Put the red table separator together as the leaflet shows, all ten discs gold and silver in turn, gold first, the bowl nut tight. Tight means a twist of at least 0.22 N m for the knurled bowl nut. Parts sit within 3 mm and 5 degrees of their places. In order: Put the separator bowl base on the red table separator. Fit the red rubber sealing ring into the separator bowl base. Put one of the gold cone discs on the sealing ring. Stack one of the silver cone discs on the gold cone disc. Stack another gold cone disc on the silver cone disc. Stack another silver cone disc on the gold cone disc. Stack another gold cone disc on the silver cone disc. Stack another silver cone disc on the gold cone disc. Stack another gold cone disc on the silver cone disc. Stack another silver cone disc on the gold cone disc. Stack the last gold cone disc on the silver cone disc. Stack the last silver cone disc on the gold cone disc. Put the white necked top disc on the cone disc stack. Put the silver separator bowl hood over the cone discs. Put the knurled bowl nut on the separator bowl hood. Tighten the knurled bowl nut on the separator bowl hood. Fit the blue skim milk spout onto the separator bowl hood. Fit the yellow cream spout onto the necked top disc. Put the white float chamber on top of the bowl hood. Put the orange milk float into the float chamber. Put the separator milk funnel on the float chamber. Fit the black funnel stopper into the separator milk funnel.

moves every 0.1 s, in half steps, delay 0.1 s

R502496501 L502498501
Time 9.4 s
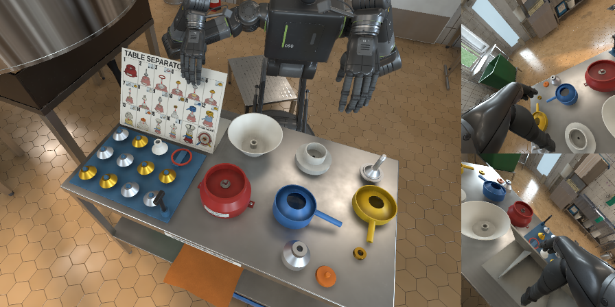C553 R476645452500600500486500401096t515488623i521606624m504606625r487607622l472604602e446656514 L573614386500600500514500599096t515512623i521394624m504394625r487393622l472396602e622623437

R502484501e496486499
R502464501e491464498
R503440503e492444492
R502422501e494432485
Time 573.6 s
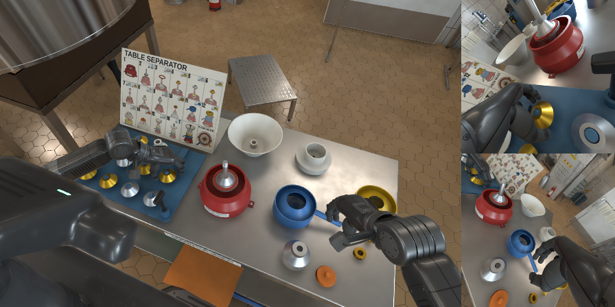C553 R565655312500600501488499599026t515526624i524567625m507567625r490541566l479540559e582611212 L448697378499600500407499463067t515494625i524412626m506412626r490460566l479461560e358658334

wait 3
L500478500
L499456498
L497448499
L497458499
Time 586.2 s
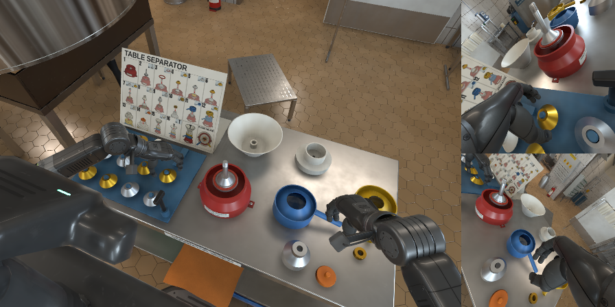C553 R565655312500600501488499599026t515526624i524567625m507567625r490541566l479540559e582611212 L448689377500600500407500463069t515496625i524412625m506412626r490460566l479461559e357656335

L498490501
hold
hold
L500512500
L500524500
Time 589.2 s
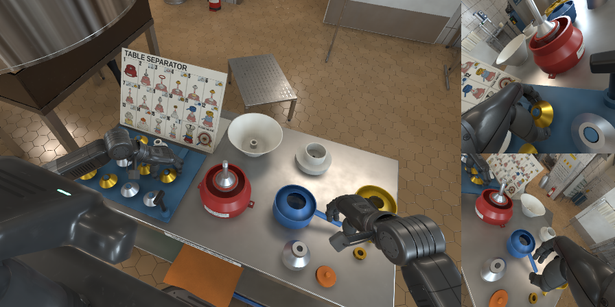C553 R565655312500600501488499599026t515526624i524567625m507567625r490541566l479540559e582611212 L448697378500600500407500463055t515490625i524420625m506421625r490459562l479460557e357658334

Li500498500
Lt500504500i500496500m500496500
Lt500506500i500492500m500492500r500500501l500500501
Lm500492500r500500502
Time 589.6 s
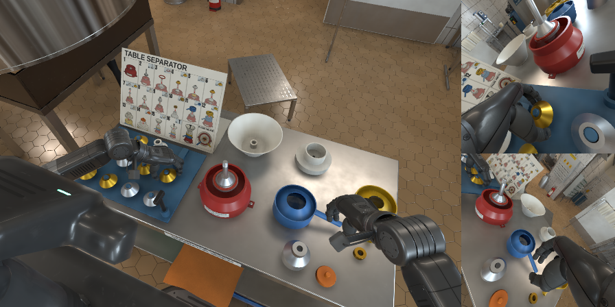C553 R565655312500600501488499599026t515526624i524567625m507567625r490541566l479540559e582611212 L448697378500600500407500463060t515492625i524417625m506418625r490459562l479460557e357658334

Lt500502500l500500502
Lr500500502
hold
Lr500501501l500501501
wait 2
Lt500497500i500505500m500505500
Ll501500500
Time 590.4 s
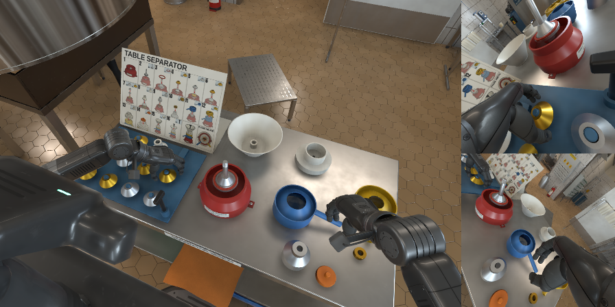C553 R565655312500600501488499599026t515526624i524567625m507567625r490541566l479540559e582611212 L448697378500600500407500463069t515496625i524411625m506411625r490460566l478461560e357658334

L498500501t500497500i500505500m500505500
Lt500497500i500504500m500504500
Lt500497500
L498498501t500497500
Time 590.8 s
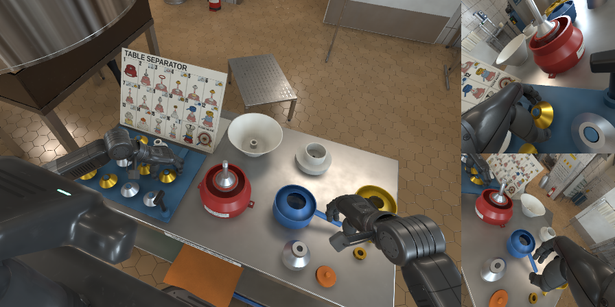C553 R565655312500600501488499599026t515526624i524567625m507567625r490541566l479540559e582611212 L448697378500600500407500463060t515492625i524417625m506417625r490460566l479461559e357658334

Lt500497500
Lt500498500i500502500m500501500
Lr500500499l500500499
Lm500502500r500499498l500500498
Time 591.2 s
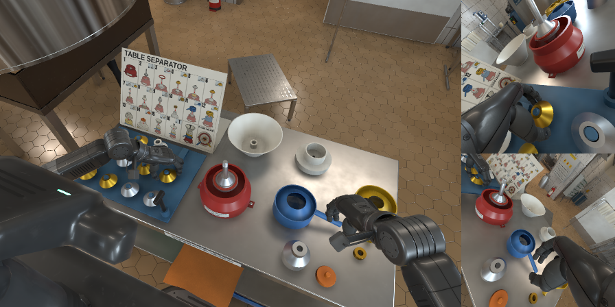C553 R565655312500600501488499599026t515526624i524567625m507567625r490541566l479540559e582611212 L448697378500600500407500463057t515490625i524419625m506419625r490460566l479461559e357658334

Lt500498500
Lr500500498l500500498
Li500502500
hold
Lt500497500
L500484500
L500460500
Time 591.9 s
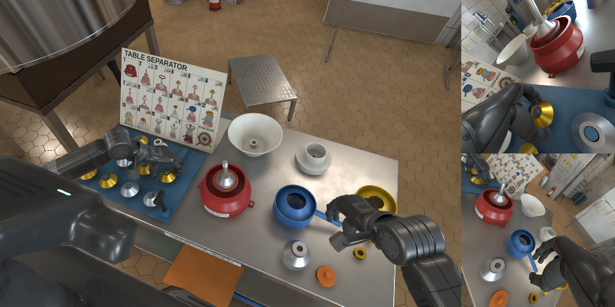C553 R565655312500600501488499599026t515526624i524567625m507567625r490541566l479540559e582611212 L448697378500600500407500463056t515491625i524419626m506420625r491460563l479461557e357658334

L514436496
L538422486
L559414481498500501500
L571414478
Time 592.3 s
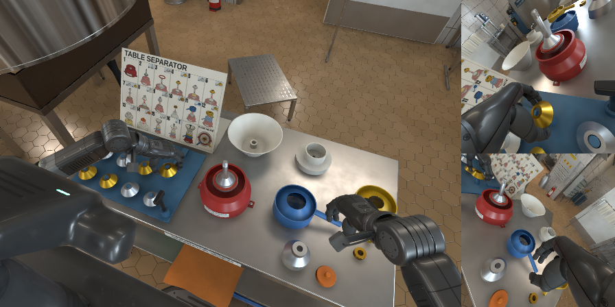C553 R565655312500600501488499599026t515526624i524567625m507567625r490541566l479540559e582611212 L450688377500600500407500463056t515491625i524419626m506420625r491460563l479461557e360656338

L575416477498500501500
L574418475
L572418476498500501500
L572416476
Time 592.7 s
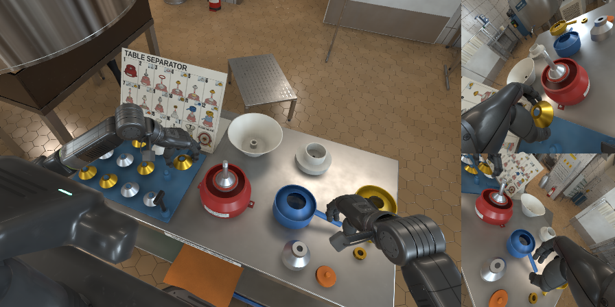C553 R565655312500600501488500599026t515526624i524567625m507567625r490541566l479540559e582611212 L467668372499600499407499463056t515490625i524419626m506420625r491460563l479461557e377654348

L576420474
L582426474497500499500
L586450472
L591482470
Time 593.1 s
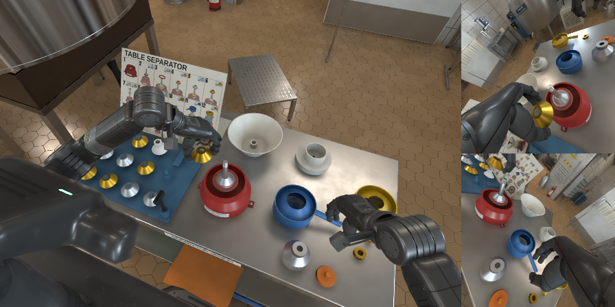C553 R565655312500600500488500599026t515526624i524567625m507567625r490541566l479540559e582611212 L484651366499600498407498463056t515490625i524419626m506420625r491460563l479461557e397647357

L572516476500500500500
L536540487
L507540495
L496520500
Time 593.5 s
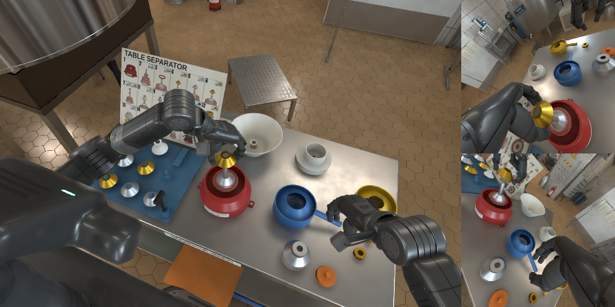C553 R565655312500600501488499599026t515526624i524567625m507567625r490541566l479540559e582611212 L499653361498600497407497463056t515490625i524419626m506420625r491460563l479461557e411646357

hold
L499498498
hold
hold
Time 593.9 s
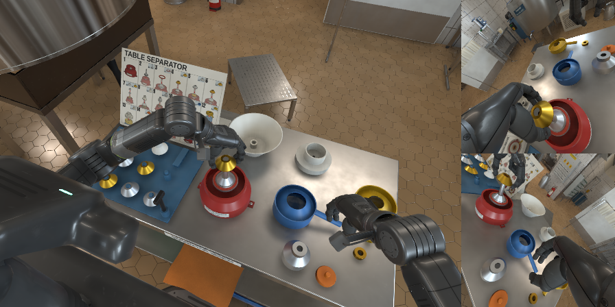C553 R565655313500600501488499599026t515526624i524567625m507567625r490541566l479540559e582611212 L499656361499600497407498463056t515490625i524419626m506420625r491460563l479461557e410648356

Lt501497500i499502500
L494498501
hold
hold
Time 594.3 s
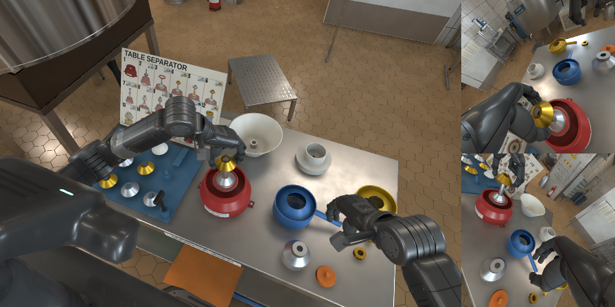C553 R565655312500600501488499599026t515526624i524567625m507567625r490541566l479540559e582611212 L498656361499600497407498463056t516490625i523419626m506420625r491460563l479461557e410648356

hold
L496502500
L496508500499500498500
L496512502
L496514502
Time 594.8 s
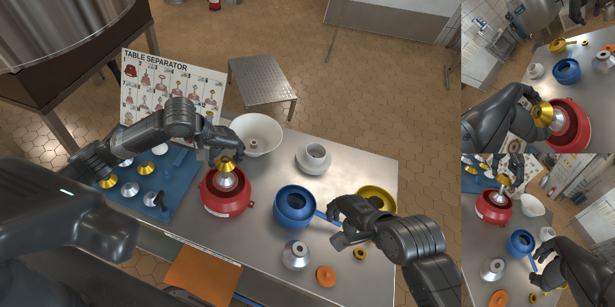C553 R565655312500600501488499599026t515526624i524567625m507567625r490541566l479540559e582611212 L498657361499600497407498463056t516490625i523419626m506420625r491460563l479461557e409649356

L497516499
L497520499
L497532499
L498544501
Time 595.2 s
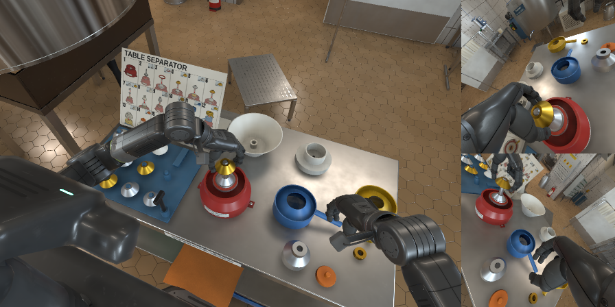C553 R565655312500600501488499599026t515526624i524567625m507567625r490541566l479540559e582611212 L498660361500600497407499463056t516490625i523419626m506420625r491460563l479461557e408651355

L498552501
L497554499
L497546499
L497530499
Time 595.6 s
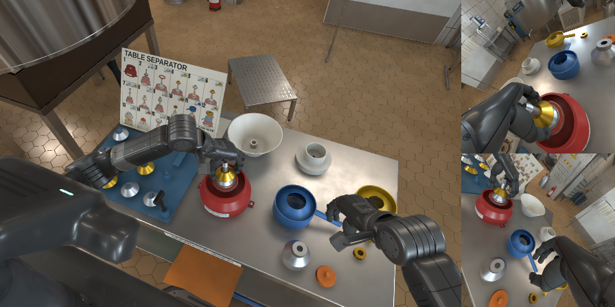C553 R565655312500600501488499599026t515526624i524567625m507567625r490541566l479540559e582611212 L498671361499600497407498463056t516490625i523419626m506420625r491460563l479461557e405656352

L497514499
hold
hold
Lt499498500i500502500
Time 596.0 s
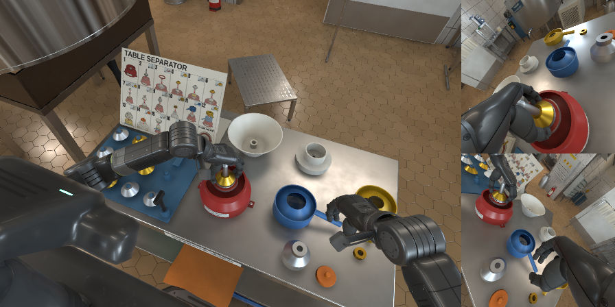C553 R565655312500600501488499599026t515526624i524567625m507567625r490541566l479540559e582611212 L498675361500600497407499463056t516490625i523419626m506420625r491460563l479461557e404658350

Lt500499500i500501500
Lt501500500i499500500
Lt500501500i500499500m500499500
Lt500502500i500498500m500498500
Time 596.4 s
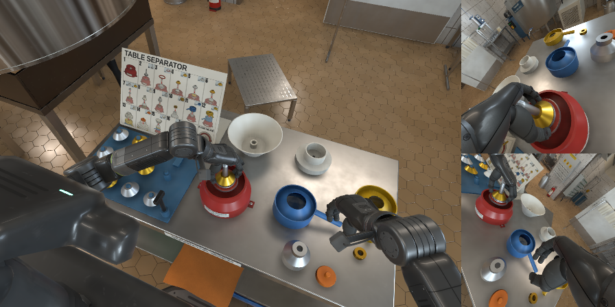C553 R565655312500600501488499599026t515526624i524567625m507567625r490541566l479540559e582611212 L498675361500600497407499463057t516491625i523419626m506420625r491460563l479461557e404658350

Lt500502500i500497500m500497500
Lt500503500i500497500m500496500
L498500501t500503500i500494500m500490501r500500501l500500501
Lm500489501r500500502l500500502
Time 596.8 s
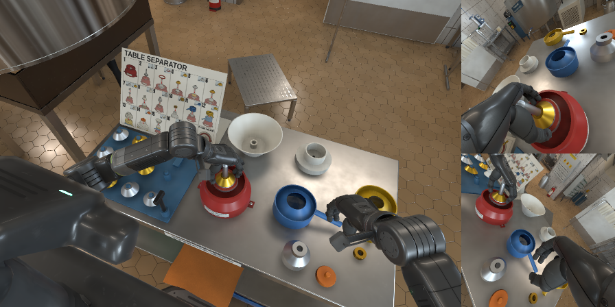C553 R565655312500600501488499599026t515526624i524567625m507567625r490541566l479540559e582611212 L498676361500600497407499463062t516494625i523416626m506418624r491460563l479461557e404658350

Lm501490501
Lm500497500r500500502l500500502
L497486499m500502500
L497462499
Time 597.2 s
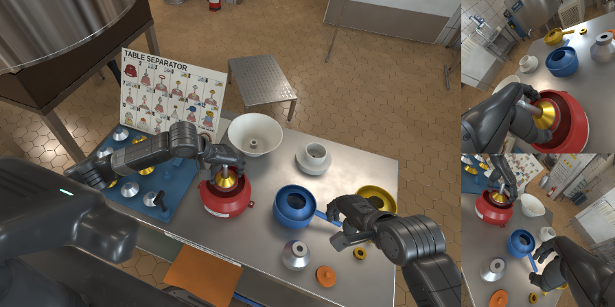C553 R565655312500600501488499599026t515526624i524567625m507567625r490541566l479540559e582611212 L498676361499600497407498463070t516495625i523411626m506408625r491460565l478461559e404658350

L498436501m500502500
L500420500
L497410499
L490404498
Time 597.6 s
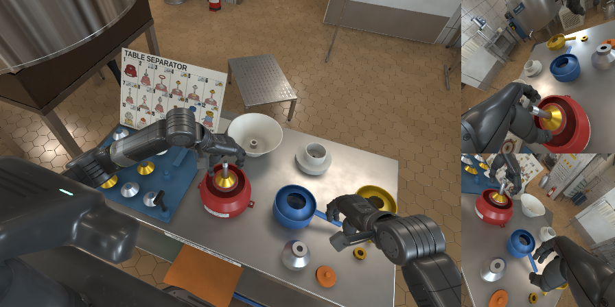C553 R565655312500600501488499599026t515526624i524567625m507567625r490541566l479540559e582611212 L498665361500600497407499463070t515496625i523411626m506411626r491460566l478461560e406653353

L464420496
L428452494502500499500
L403486491
L398518489
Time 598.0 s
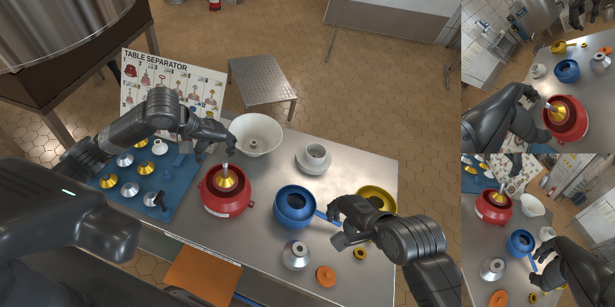C553 R565655312500600501488499599026t515526624i524567625m507567625r490541566l479540559e582611212 L488649361500600498407500463069t516496625i523411626m506411626r491460566l478461560e404646357

L401542488
L406558488501500502500e389526463
L411564490
L414564491
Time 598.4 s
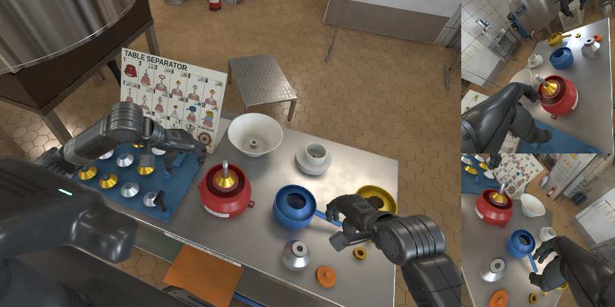C553 R565655312500600501488499599026t515526624i524567625m507567625r490541566l479540559e582611212 L470656359500600499407500463069t516496625i523411626m506411626r491460566l478461560e382652352

L415570490500500500500
L421574492
L423576493
L428576494501500502500
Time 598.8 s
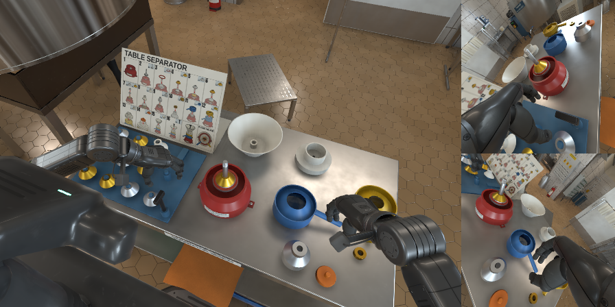C553 R565655312500600501488499599026t515526624i524567625m507567625r490541566l479540559e582611212 L451673357500600499407500463069t516496625i523411626m506411626r491460566l478461560e359654339

L439566494
L456548495
L473528498
L489512500
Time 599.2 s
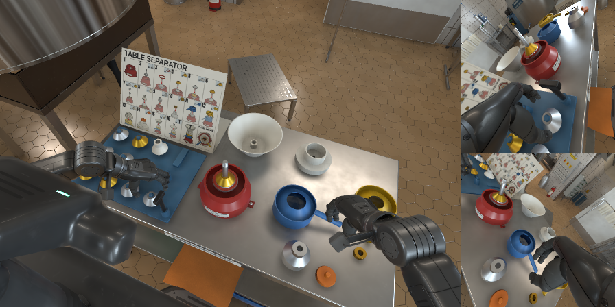C553 R565655312500600501488499599026t515526624i524567625m507567625r490541566l479540559e582611212 L439686355499600500407499463069t516496625i523411626m506411626r491460566l478461560e343648327

hold
hold
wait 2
L501500502
hold
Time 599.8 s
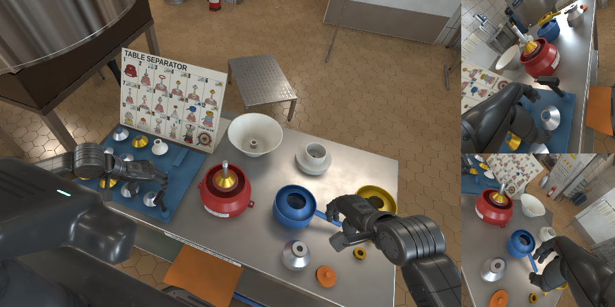C553 R565655312500600501488499599026t515526624i524567625m507567625r490541566l479540559e582611212 L438687355499600500407499463069t516496625i523411626m506411626r491460566l478461560e342647326

L501500502
L501500502
hold
L500502500
L500512500502500499500
L500524500
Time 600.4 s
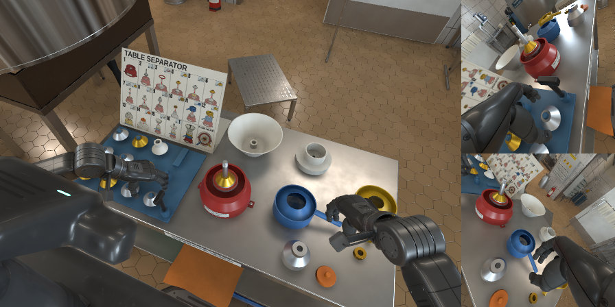C553 R565655312500600501488499599026t515526624i524567625m507567625r490541566l479540559e582611212 L439687356499600500407499463069t516496625i523411626m506411626r491460566l478461560e342648326

L498534501
L498536501499498498500
L498532501
L498526501
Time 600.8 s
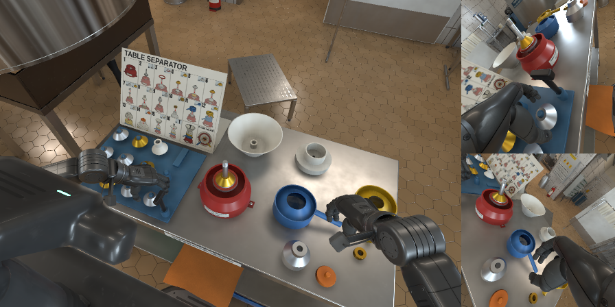C553 R565655312500600501488499599026t515526624i524567625m507567625r490541566l479540559e582611212 L439694356500600500407500463069t516496625i523411626m506411626r491460566l478461560e342650324

L500514500
hold
hold
hold
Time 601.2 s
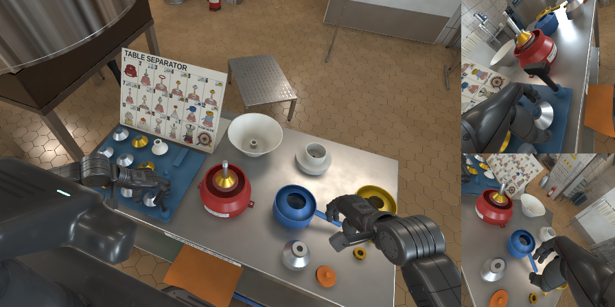C553 R565655312500600501488499599026t515526624i524567625m507567625r490541566l479540559e582611212 L439697355500600500407500462069t516496625i523411626m506411626r491460566l478461560e342651323

L498498501t499496500i501504500m500505500
hold
Li500504500m500505500
L498500501t500497500i500504500m500504500
Lt500497500
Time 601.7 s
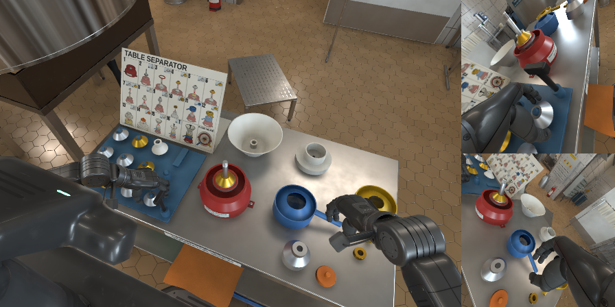C553 R565655312500600501488499599026t515526624i524567625m507567625r490541566l479540559e582611212 L439697355500600500407500462061t515492625i524416626m506416626r491460566l478461560e342651323

Lt500497500
Lt500499500m500501500
Lt500499500m500502500r499500499l501500499
L500494500t500498500i500501500r499500498l501500498
L500474500
L501448502i500502500r500499498l500500498
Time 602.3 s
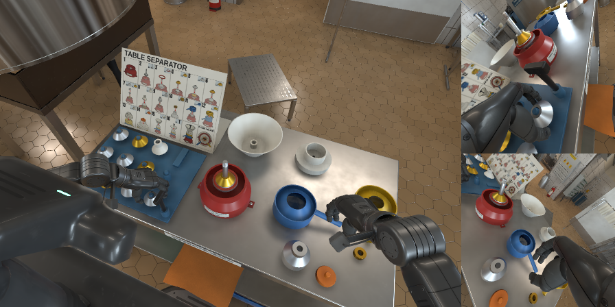C553 R565655312500600501488499599026t515526624i524567625m507567625r490541566l479540559e582611212 L438697355500600500407500462057t515490625i524418626m506419626r490460565l479461559e342651323

L507420501
L513402501
L525396502t500497500
L539400505
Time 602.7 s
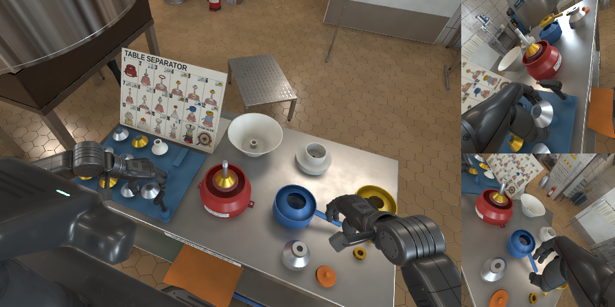C553 R565655312500600501488499599026t515526624i524567625m507567625r490541566l479540559e582611212 L439685355500600500407500462056t515490625i524419626m506419626r490459563l479461557e343647327

L561416506
L582432509
L594444512m500502500
L596448511
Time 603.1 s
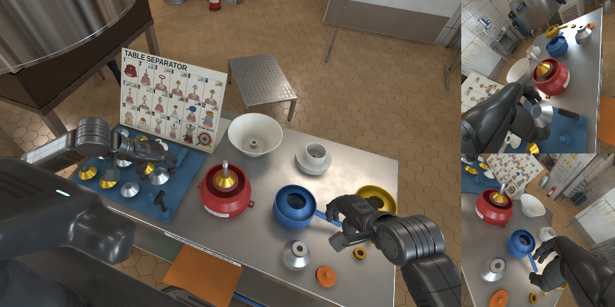C553 R565655312500600501488499599026t515526624i524567625m507567625r490541566l479540559e582611212 L452664357500600500407500462056t515490625i524419626m506419626r490459563l479461557e360650342

L598450511
L600450510
L598456511
L600464510
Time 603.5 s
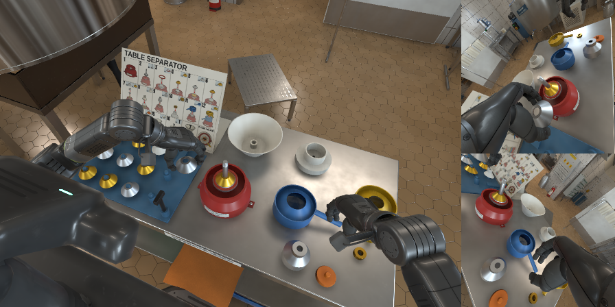C553 R565655312500600500488500599026t515526624i524567625m507567625r490541566l479540559e582611212 L473653359500600500407500462056t515490625i524419626m506419626r490459563l479461557e386649354

L598486511
L589508510
L557530506
L523540503
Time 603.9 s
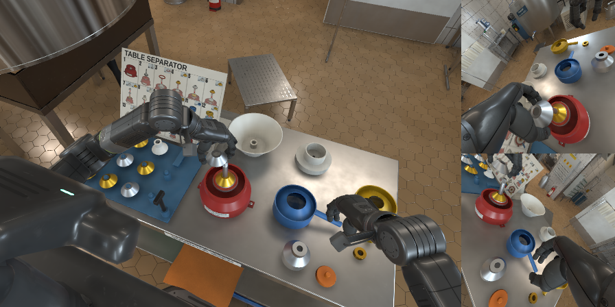C553 R565655312500600500488500599026t515526624i524567625m507567625r490541566l479540559e582611212 L494650361499600500407499462056t515490625i524419626m506419626r490459563l479461557e407645358

L503532501
hold
hold
hold
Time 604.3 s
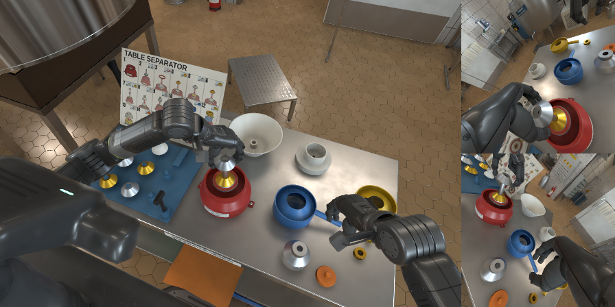C553 R565655313500600500488500599026t515526624i524567625m507567625r490541566l479540559e582611212 L498656362500600500407500462056t515490625i524419626m506419626r490459563l479461557e408648356

hold
hold
L496498500
L494496501
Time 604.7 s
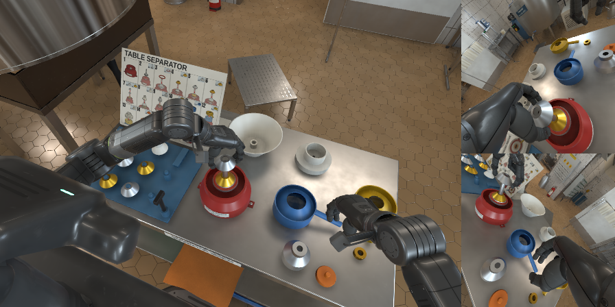C553 R565655312500600501488499599026t515526624i524567625m507567625r490541566l479540559e582611212 L498656361500600500407500462056t515490625i524419626m506419626r490459563l479461557e408648356

hold
hold
hold
L499504498501500502500
L501510497
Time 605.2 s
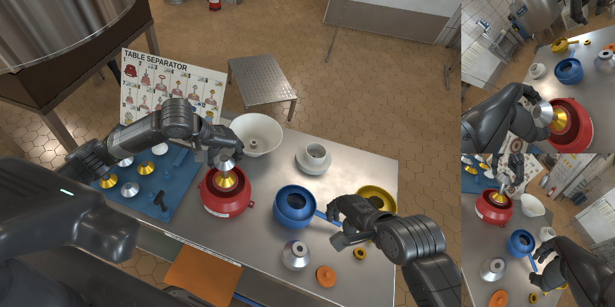C553 R565655312500600501488499599026t515526624i524567625m507567625r490541566l479540559e582611212 L497656362500600500407500462056t515490625i524419626m506419626r490459563l479461557e408648356

L501514497
L499516498
L497516499
L497520499
